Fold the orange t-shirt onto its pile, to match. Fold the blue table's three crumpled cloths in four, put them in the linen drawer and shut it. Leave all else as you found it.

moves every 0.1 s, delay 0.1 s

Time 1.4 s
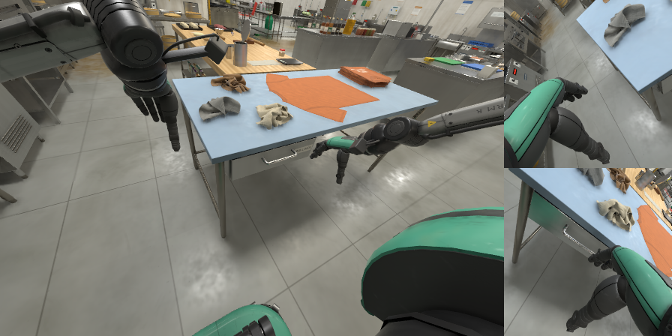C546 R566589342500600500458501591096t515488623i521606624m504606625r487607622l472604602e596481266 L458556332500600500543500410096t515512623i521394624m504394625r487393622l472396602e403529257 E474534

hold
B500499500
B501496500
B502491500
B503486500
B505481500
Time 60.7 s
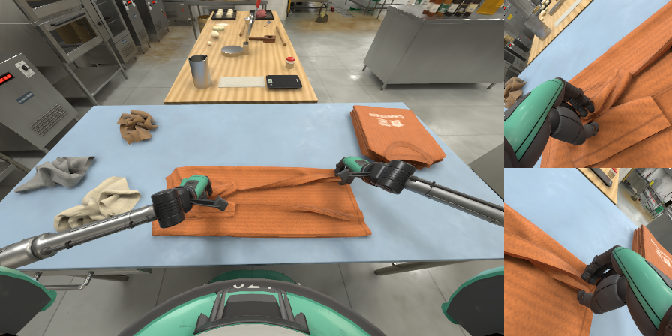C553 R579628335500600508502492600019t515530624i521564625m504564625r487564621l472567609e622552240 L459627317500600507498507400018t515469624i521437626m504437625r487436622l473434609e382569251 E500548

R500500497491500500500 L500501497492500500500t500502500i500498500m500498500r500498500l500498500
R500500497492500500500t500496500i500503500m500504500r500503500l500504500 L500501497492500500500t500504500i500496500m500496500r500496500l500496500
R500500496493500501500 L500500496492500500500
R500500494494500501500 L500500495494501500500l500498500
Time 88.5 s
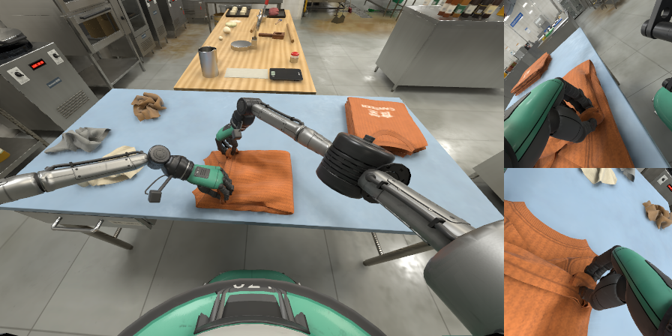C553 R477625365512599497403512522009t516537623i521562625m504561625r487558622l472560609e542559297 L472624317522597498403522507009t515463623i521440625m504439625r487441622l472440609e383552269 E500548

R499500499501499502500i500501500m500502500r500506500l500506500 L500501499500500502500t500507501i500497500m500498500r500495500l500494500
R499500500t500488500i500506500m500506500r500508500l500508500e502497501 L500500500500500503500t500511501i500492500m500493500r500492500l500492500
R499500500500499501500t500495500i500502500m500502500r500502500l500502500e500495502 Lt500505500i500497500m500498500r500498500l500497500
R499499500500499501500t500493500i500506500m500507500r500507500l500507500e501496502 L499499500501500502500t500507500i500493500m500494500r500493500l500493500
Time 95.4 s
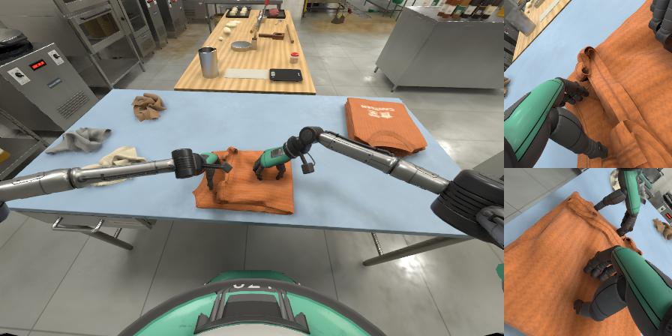C553 R514629338500600500400500507049t515515624i521579625m504579625r487580622l472581610e594566280 L462630343500600500489500401090t514505624i521400625m504401625r487400622l473402606e389554277 E500548

Lt501500500
Lm501500500
Ri499501500 L499503499
Lm501499500
R500501500 Li499501500
R500502500
R500503500
R500504500i501500500m501501501
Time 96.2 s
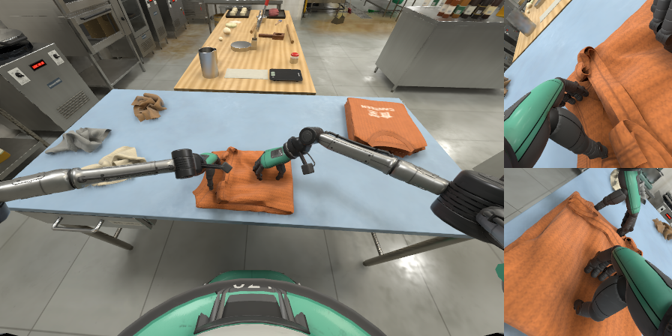C553 R514630338500600500400500507049t515515624i520579625m504579625r487580622l472581610e594566280 L462630343500600500489501401091t515506624i521400625m504401625r487400622l473402606e389554277 E500548

R500505500
Lm500500501
Rt501499500i500501500
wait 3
Rt500499501m500502502 Lt501500500
Rr501500500
R500505499499501499500 L500503501
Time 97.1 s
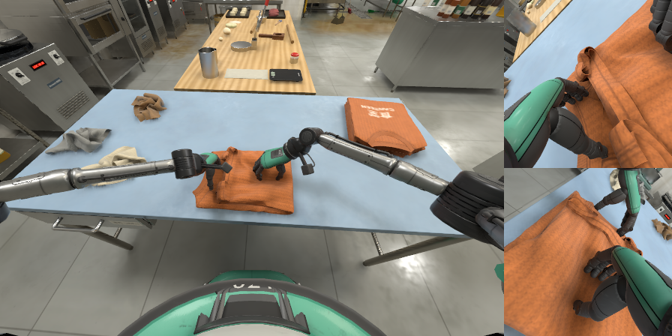C553 R514630338499600500400499507050t515514625i521579625m504578625r487580622l472581610e594566280 L462630343500600501489501401090t515506624i521400625m504401626r487400622l473402606e389554277 E500548

R500505498499502499500 L499503502499502500500t502500501i500502501m500499500
R500505497499503499500 L499503503499503500500
R499505497500504499500m500503501r499500500 L499503504499504500500
R499505496499505499500t500500499 L499503505499505500500t499500500i500499500
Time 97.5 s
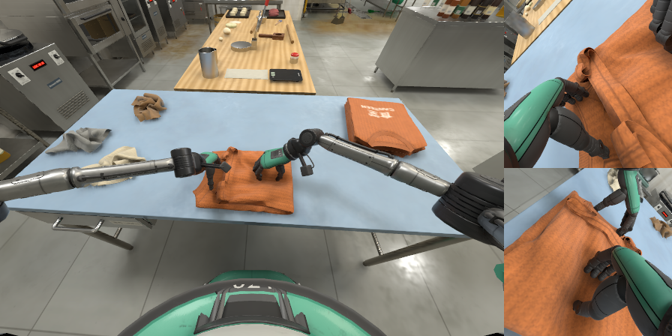C553 R514630338499600500401499510050t515514625i521579625m504578625r488580622l472581610e595566279 L462630344500600501486501401091t517507625i521402626m504401626r487400622l473402606e389554277 E500548

R499505495499505499500t500501499m500504501 L499503506499505500500t498495501i500501500m500501500r500505500l500502501
R498505495499506499500 L499503508500506500500t498490502i500504501m500502500
R498505494499506499500 L500503508500507500500t499485502i500506501m500503500
R498505494499507499500 L500504508499508500500t500488502r500502500
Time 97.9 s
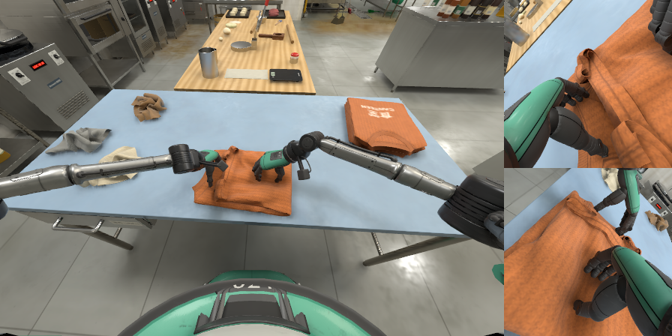C553 R513630336499600501402499519049t515515624i521579625m504579625r487580622l472581610e596566278 L462630347501600501478501402086t515504625i521404627m504403626r487404622l473404606e389553277 E500548

R498505493499508498500 L500504509499508500500t500492501i500502500l500501501
R498505493499509498500 L501505509499508501500t500498500i501499500r500502500
R498505493498509499500 L501505510500509501500t499501499i501497499
R497505492498509500500 L502505510500510500500t499502499m500499500l500501500
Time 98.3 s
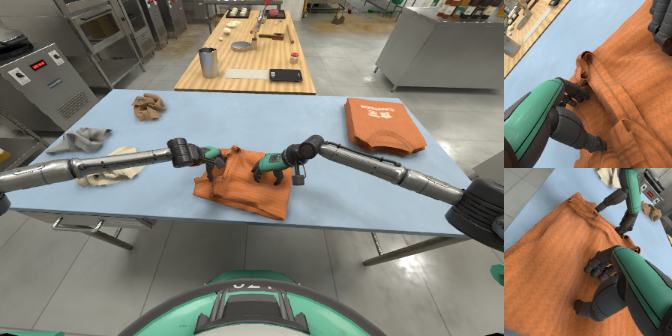C552 R512630334499600501405499532050t515515624i521579625m504580625r487580622l472581610e599566276 L463630351500600500465500406079t516499626i521407627m504404626r487407622l473405607e390552280 E500548

R497505492499509499500 L503504510500510500500t499502499
R497505491499510499500 L504504510500510500500r500502500l500501501
R497505491499511499500m501501501 L505504511500511500500t499500500m500501500
R497505491499511499500 L505504510499511500500
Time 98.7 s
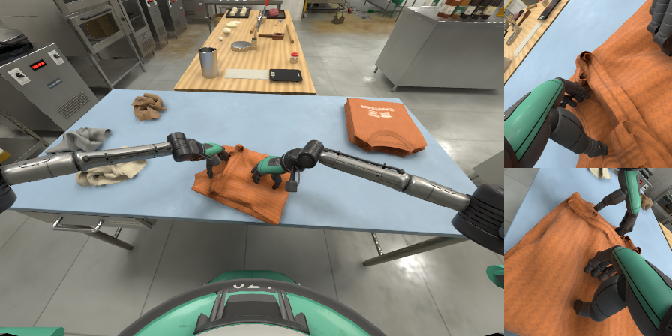C553 R511630331499600501411499545050t515515624i521580625m504580625r487580622l472581610e601567273 L464630355500600501452501412085t515504625i521405626m504404625r488408622l473406607e392550282 E500548

R497505491498511499500 L506504510499511500500t500499500i500499500
R497505491498511499500 L507504510500512500500
R497505491498512499500t501499501 L509504510500512501500t500499500e512495512
R497505490499512499500i500499500m501500501 L510504509500512501500
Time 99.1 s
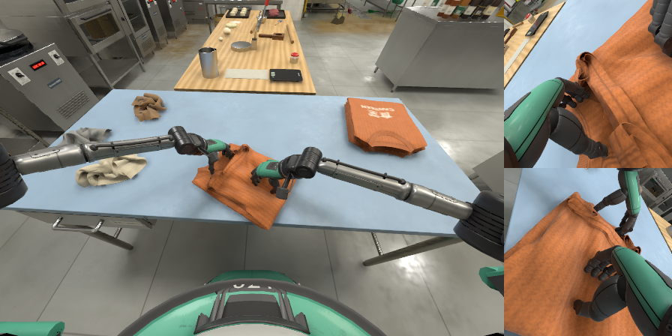C553 R509630328499600501418499558050t515515624i521580625m504580625r487580622l472581610e601568271 L467630359501600501439501420086t515505624i521405626m504404625r488409622l473407608e395549285 E500548

R497505490499512499500e499506496 L511504508499512500500l500501500
R497505490498512499500 L511504507499512500500
R496505490498512499500 L512504507500513500500
R496505490498512499500m500499501 L513504507500513501500
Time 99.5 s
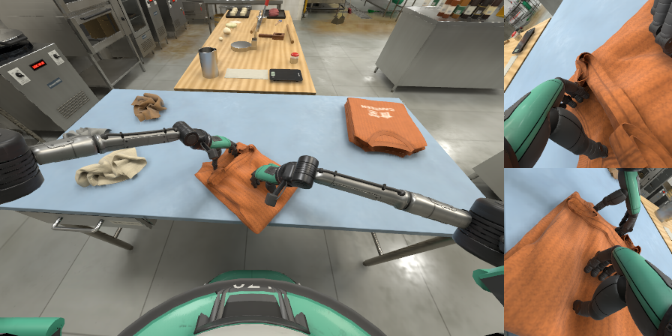C553 R508630324499600501430499571051t515514625i521579625m504580625r487580622l472581610e601571269 L472630362501600500427501432086t515505624i520405626m504404625r488409622l473408608e400548289 E500548

R497505489498512499500 L514504506499512501500
R497505490499512500500 L515504504499512500500
R497505490499512500500t500500499 L515504503500513500500
R496505490498512499500 L515504502500513500500
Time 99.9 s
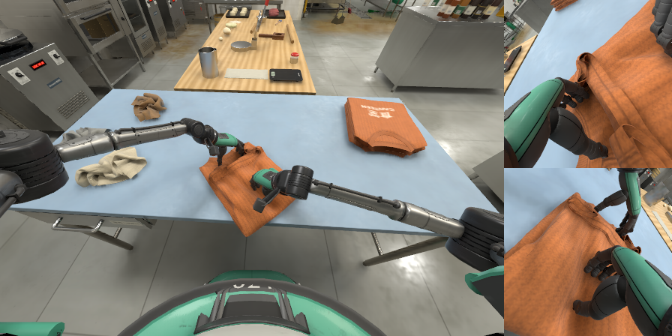C553 R506630320499600502443498582050t515514625i521579625m504580625r487580622l472581610e599575267 L477630364501600500416501446086t515506624i520405626m504404625r488409622l473408608e406552292 E500548

R496505490498512499500m501498501 L516504502499512501500
R497506490498512499500 L516504501499512501500
R497506490498512499500 L516504500500512500500
R497505490498511500500 L516504499500512500500
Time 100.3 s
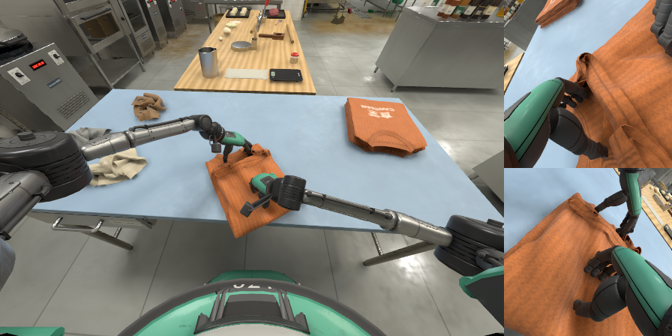C553 R504630317500600502460498592050t515515624i521579625m504580625r487580622l472581610e595580265 L484630365501600500407501463086t515506624i520405626m504404625r488409622l473408608e414556295 E500548

R497505490498511500500m500498501 L516504498500511501500
R497506491498511499500 L516504498500511501500
R497506491498510499500 L516504497499511500500
R498506491498510500500 L515504497499510500500
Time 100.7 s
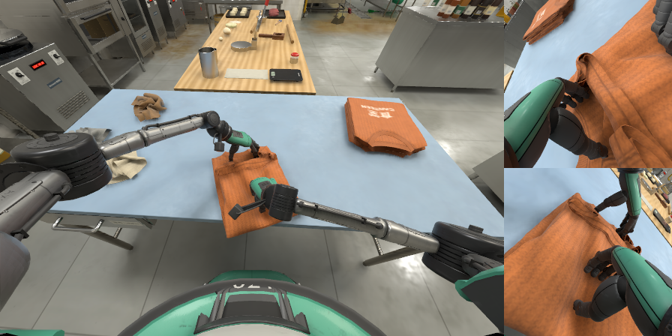C553 R503630314500600502473498596050t515515624i521579625m504580626r487580622l472581610e592583264 L490630364501600501403501477086t515506624i520405626m504404625r488409622l473408608e419557296 E500548

R498505491498510500500m500497500 L515503496500509501500
R498505492498509500500e491506500 L514503495500509501500
R497505492498508500500t500500501 L513503495500509500500
R498505493498507499500 L513504495499508500500e514500504
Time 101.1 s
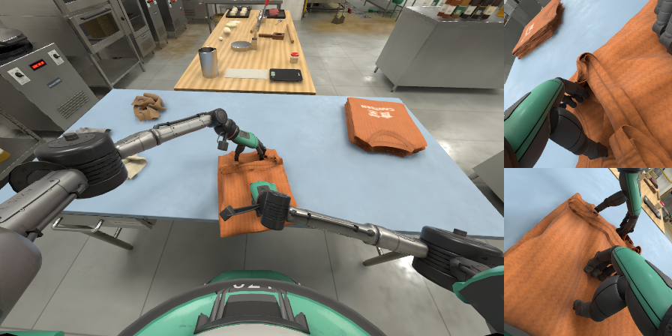C553 R502630311500600502488498599050t515515624i521579625m504579625r487580622l472581610e588587263 L497630363501600500400501491086t515505624i520405626m504404625r488409622l473408608e427558298 E500548

R498505493498507499500 L512503495499508501500e515498504
R498505494498507500500 L510503496500507501500
R498505495498506500500t499499500 L509503496500506500500
R499505495498505500500 L508503496500505500500
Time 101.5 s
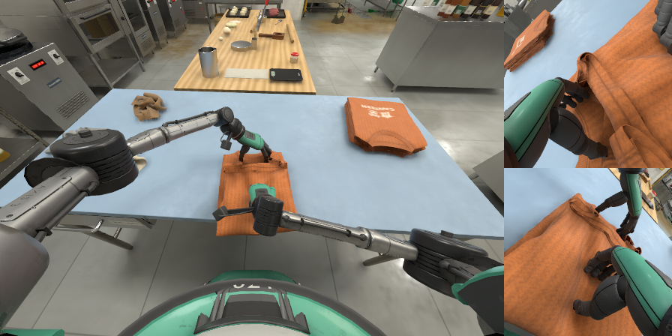C553 R501630309500600502497498600049t515515625i521579625m504579625r487580622l472581610e585589263 L500630361500600500400500500086t515505624i520405626m504404625r488409622l473408608e431558299 E500548

R499505495498504500500m501497501 L508503496500505501500
R499505495498504500500 L506503496500504501500
R499505496498503500500 L505503497500504500500
hold
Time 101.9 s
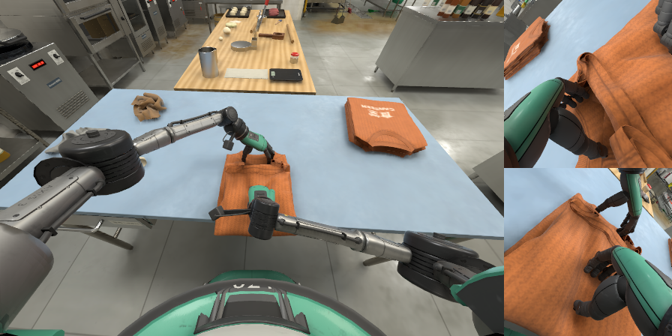C553 R500629307500600502503498600050t515514625i521579625m504579625r487580622l472581610e583591262 L503630360501600500400501507086t515505624i520405626m504404625r488409622l473408608e434558299 E500548

Rt500500499m500498501
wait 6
Rt500500501
Ri500500501
hold
Rm500499500
hold
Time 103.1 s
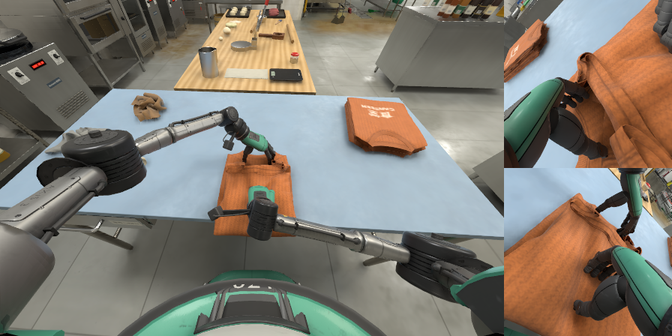C553 R500630307500600501503498600049t515515625i521579626m504579625r487580622l472581610e583591262 L504630360501600500400501507086t515505624i520405626m504404625r488409622l473408608e434558299 E500548

Ri500500499
Rt501499499
hold
L500500499
L500494499
Rm500498501 L500489500
L500486500
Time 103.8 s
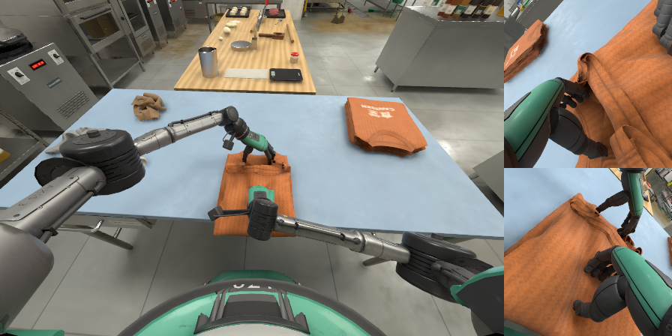C553 R500630307500600501503499600050t515514624i521579625m504579625r487580622l472581610e582591262 L503628359500600500400500507085t515504624i521405626m504404625r488409622l473408608e433557299 E500548

Ri500501500 L500487500
L499489500t500502500i500496499m500496500r500491500l499493497
L500491500
Rm500499501 L500493500
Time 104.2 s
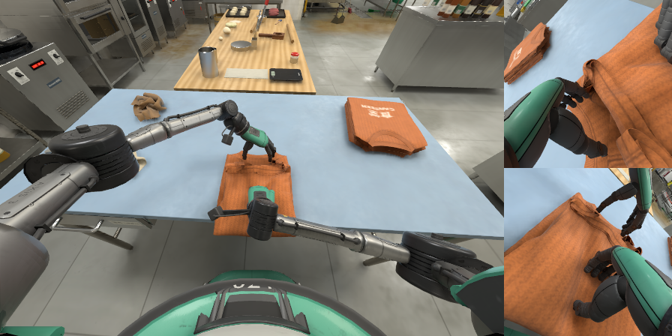C553 R500630307500600501503499600050t515514624i521579625m504579625r487580622l472581610e582591262 L503623359500600500400500507088t515505624i521402625m504402626r487404622l472404606e431555299 E500548

L500496498i500499500
L499498494
Rt500500501 L499500489
Rm500499502 L499500484
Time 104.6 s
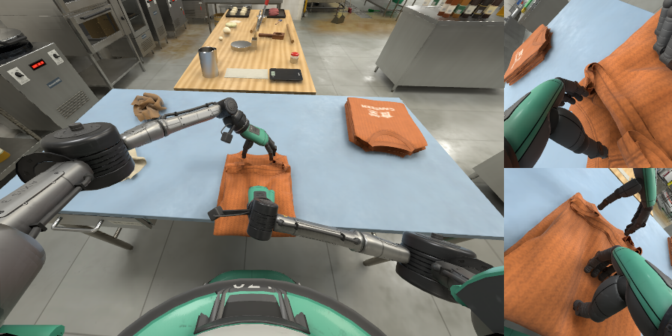C553 R500630307500600501503499600050t515514624i521579625m504579625r487580622l472581610e582591262 L503622357500600500400500507091t515506624i521400625m504401625r487400622l472401605e428555299 E500548

L498501480e482496497
Ri500500501 L498500479499500500500
Rm500499501 L498500483
L499500489
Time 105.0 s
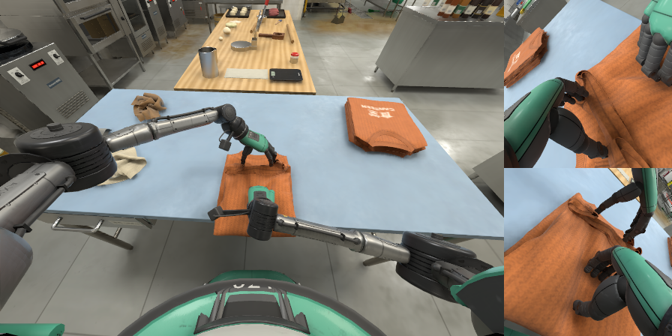C553 R500630307500600502503498600050t515514625i521579626m504579626r487580622l472581610e583591262 L503622349500600500400500507091t515506624i521401625m504401625r487400622l472401605e420554298 E500548

L499503494
L500506496
Ri500500499 L500510498
L500512498
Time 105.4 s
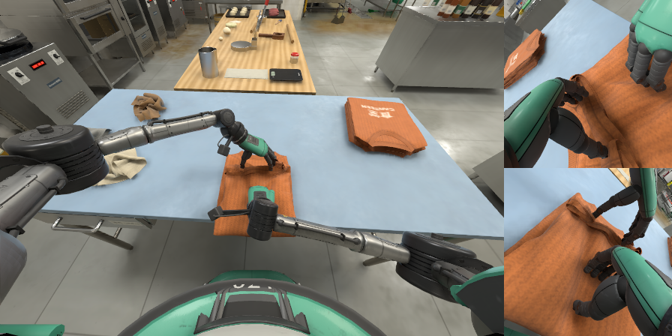C553 R500629307500600502503498600050t515514625i521579626m504579626r487580622l472581610e582591262 L502623347500600500400500507091t515506624i521401625m504401625r487400622l472401605e419554297 E500548

Rm500499500 L500513499
L500512499
L500510499
Rm500500501 L500508499
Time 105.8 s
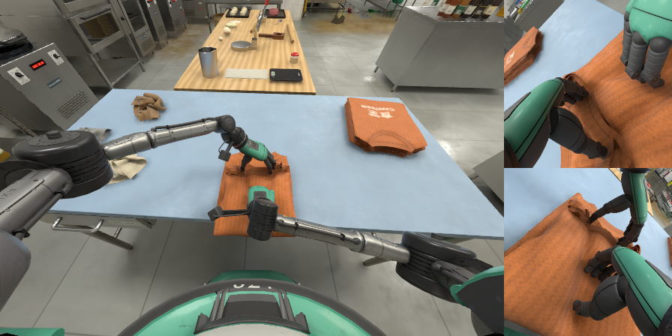C553 R500630307500600502503498600050t515514625i521579625m504579625r487580622l472581610e582591262 L502628346500600500400500507092t514507624i521401625m504401625r487400622l472401605e420557296 E500548

Rt499500499 L499507501
L499507503t501497501
L499506505
Rm500499501 L499506507
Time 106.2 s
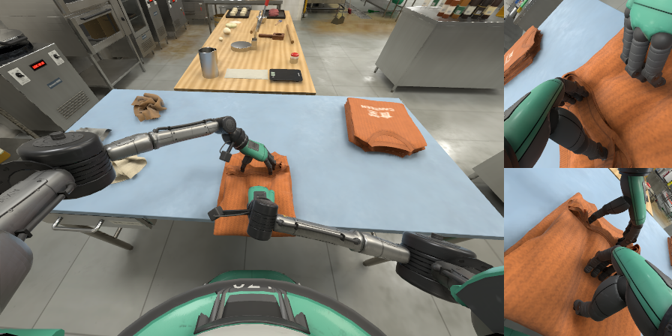C552 R500630307500600502503498600050t515515624i521579625m504580625r487580622l472581610e582591262 L503628347500600500400500507092t516508624i521401625m504401625r487400622l472401605e422557297 E500548

L499506510t500496501
Rt500500501 L500506512t498496501
Rm500498501 L500506513
L500506514t496496500
